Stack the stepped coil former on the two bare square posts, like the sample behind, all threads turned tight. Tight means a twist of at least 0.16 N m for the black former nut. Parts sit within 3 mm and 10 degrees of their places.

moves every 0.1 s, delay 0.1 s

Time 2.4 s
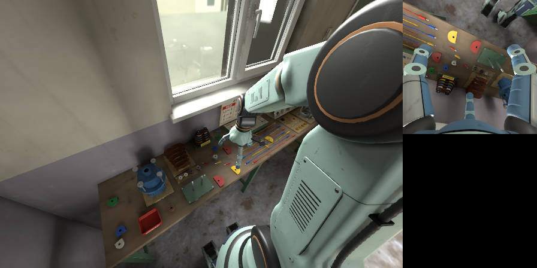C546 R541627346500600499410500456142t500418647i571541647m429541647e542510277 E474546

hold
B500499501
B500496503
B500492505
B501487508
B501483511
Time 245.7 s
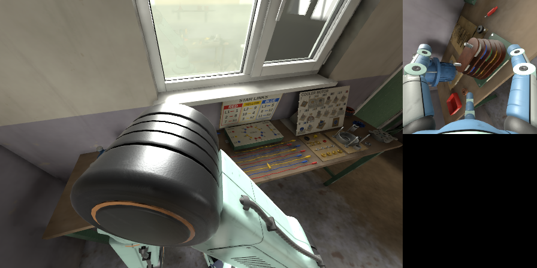C546 R455646307479554582515584448142t500417647i571541647m429541647e492529267 E474546

R498498503498501501500t500513500i490494500m510494500
R496495506496502502500i490494500m510495500
R494491511494503503500t500509499i491495499m509495499
R491488516491505504500t500507500i491495500m509495500
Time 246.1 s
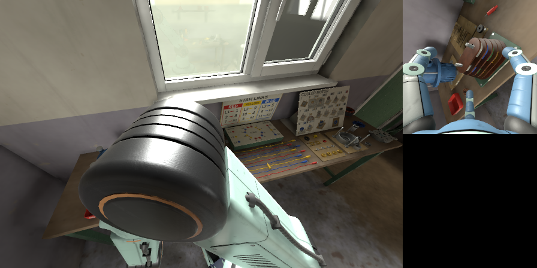C546 R454645308480556580513583445128t500428647i562536647m438536647e494527268 E474546

R489485518489506505500t500506500i490495500m509494500
R488484519488507506500t500506500i490494500m510494500
R488484519488507506500t500506500i490494500m510494500
R488485519489507505500t500507500i490494500m510495500
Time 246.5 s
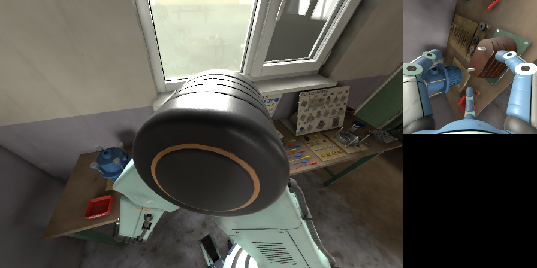C546 R449639315482567572502574432106t500436647i551530647m449529647e504522272 E474546

R488485519489507504500t500508500i490494500m510494500
R488485520489508504500t500509500i490494496m510494496
R488485520489508504500t500509500i490494492m510494492
R489488519489508504500t500509500i489494487m511494487
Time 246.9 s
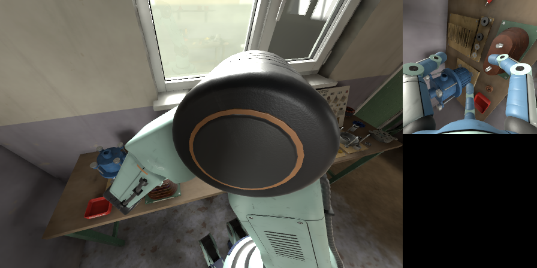C546 R444633323485577562489561421081t500445647i539522646m461523646e511519275 E474546

R491495519489509504500t500511496i490494489m510494489
R494504519489509504500t500512492i491495493m510494493
R496511520489509503500t500512489i497498498m503498498
R497515520489509503500t500512489i496498499m504498499
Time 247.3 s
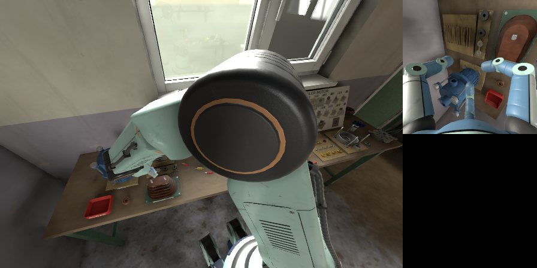C546 R440631331488586549475546415052t500459643i526515633m474515633e511521279 E474546

R497518519490509502500t500510493
R497518518490510502500t500508497i498499500
R496520515489510502500t500498504i497498499m503498499
R495521511489510501500t500494503i499500500m501500500
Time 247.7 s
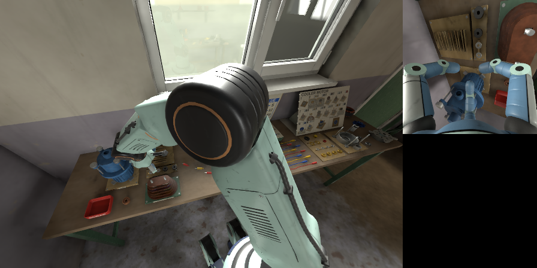C546 R439639339491593536461530413038t500472633i523513632m477513632e506526286 E474546

R493523507490510501500t500499499
R491524504490510501500t500505496
R491524503490510500500t500510495i495497498m505497498
R491525504490510500500t500504499i501500500m499500500
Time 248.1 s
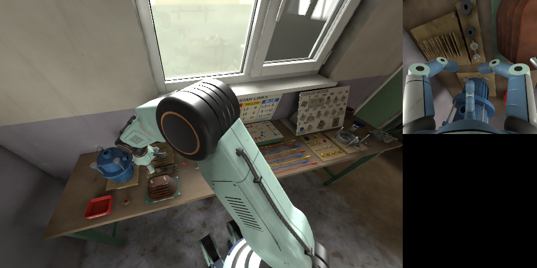C546 R436649342495597522447516417037t500471634i522513632m478513632e499535293 E474546

R492525504490510499500
R492524503491510499500t500498501
R493522503492509499500
R494519502493508499500
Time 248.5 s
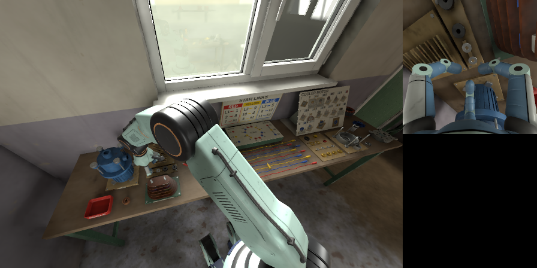C546 R432660344498600508435505425034t500475632i522513632m478513632e492546300 E474546

R496514501495505499500
R498509501498502500500
R499504501
hold
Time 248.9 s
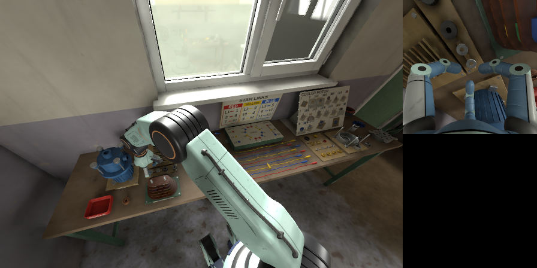C546 R430667344500600500429500430036t500474632i522513632m478513632e489553303 E474546

R500501500
hold
hold
hold
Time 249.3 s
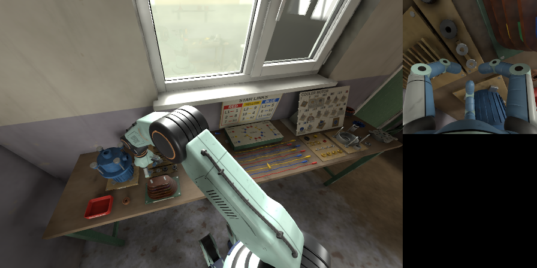C546 R430667344500600501429500430036t500474632i522513632m478513632e489553303 E474546

hold
R500503499
R501508499
R501511499
R500513499
R500512499
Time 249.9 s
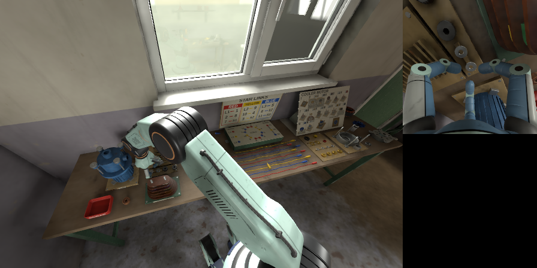C546 R430670344500600500429500430036t500474632i522513632m478513632e488555304 E474546

R500509500
R500507500
R500505500
hold
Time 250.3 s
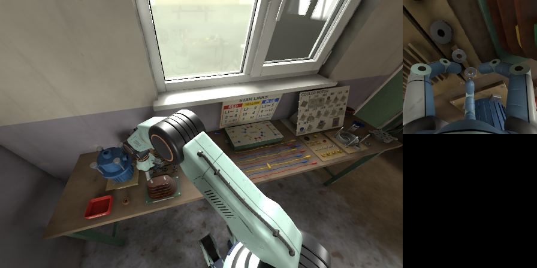C546 R430674343500600500429500430036t500474632i522513632m478513632e487557305 E474546

hold
Rt500506500i496498500m504498500
hold
hold
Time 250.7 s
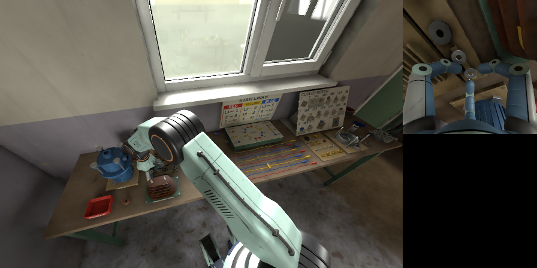C546 R430675343500600501429500430032t500477632i521512632m479512632e487557305 E474546

Rt500503500i496498500m504498500
Rt500502500i496498500m504498500
Rt500503500i496498500m504498500
Rt500498500i496498500m504498500
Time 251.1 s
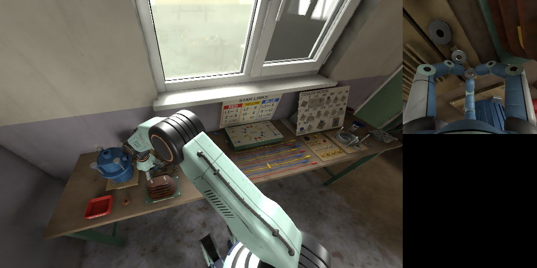C546 R430675344500600501429500430023t500481633i516510632m483510632e487557305 E474546

Ri496498500m504498500
Ri496497500m505498500
Rt500503499i499499499m502499498
R500501500t500505498i497498497m505498496
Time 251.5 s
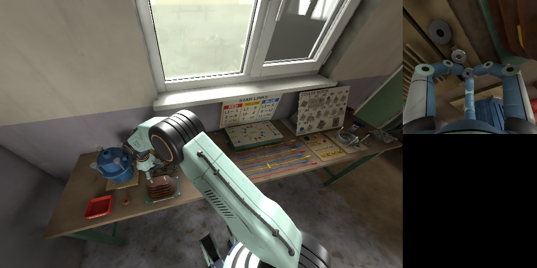C546 R430675344500600501429500430020t500479633i513507633m485508634e487557305 E474546

Rt500505498
Rt500504499
Ri497498499
Rm504499498
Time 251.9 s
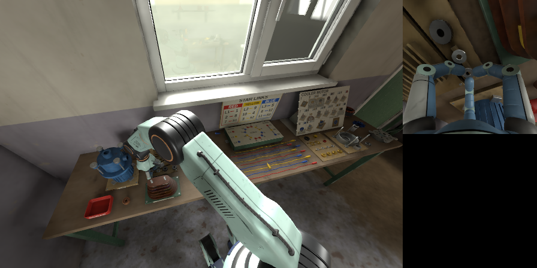C546 R430675344500600501429500430017t500482632i512507631m485507632e487557305 E474546

hold
hold
R500499499
R500495499
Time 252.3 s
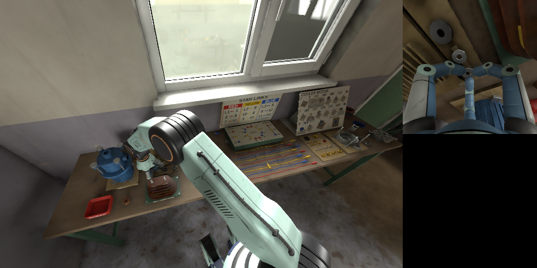C546 R430675344500600501429500430017t500482632i512508632m485507632e487557305 E474546

R501484498
R502473496i498499498
R504463492t500502499i499499499m503499500
R506456488
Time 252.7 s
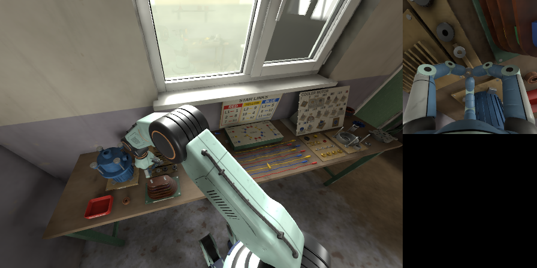C546 R431666342500600501429500430016t500482632i512508632m486508632e489553303 E474546

R509455481i498499498m502499499
R513460474t500502498m503498498
R517466468i496498497
R519473464t500503498
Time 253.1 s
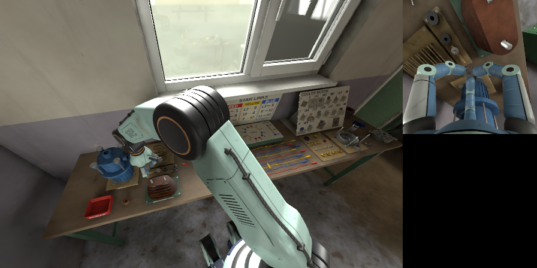C546 R436648333500600501429500430016t500482632i513508632m487509632e497538295 E474546

R518484466i496499498
R515495472499500499500
R509503482t500502499i497499498m502498499
R504506491m501498499
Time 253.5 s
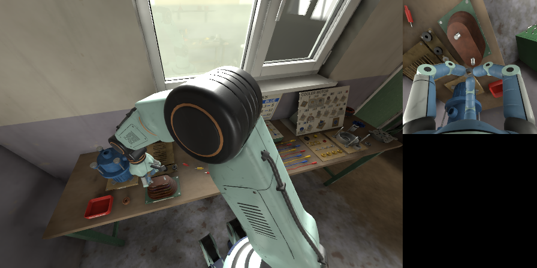C546 R443642320500600501429501430016t500483632i513508632m487509633e505527287 E474546

R502505497
R500502499499500500500
R500501500
hold
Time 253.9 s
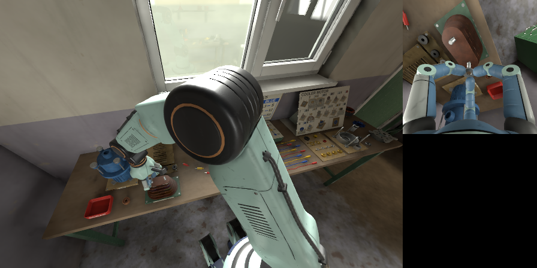C546 R444643318500600500429500430017t500482632i512508632m486509633e505527287 E474546

hold
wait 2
R500502500
R500504500
R500506500
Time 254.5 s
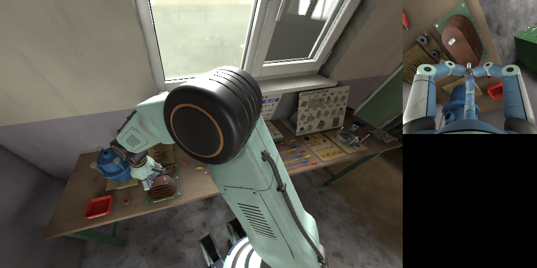C546 R444644318500600500429500430017t500482632i512508632m486509633e505527287 E474546

R499507500
R499507500
R500506500
R501504500
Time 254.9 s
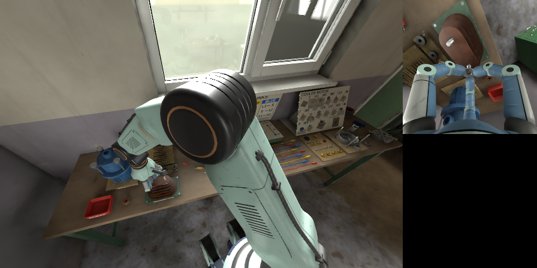C546 R444647318500600500429500430017t500482632i512508632m486509633e504528288 E474546

R500503500
hold
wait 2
R500501500
R500503500
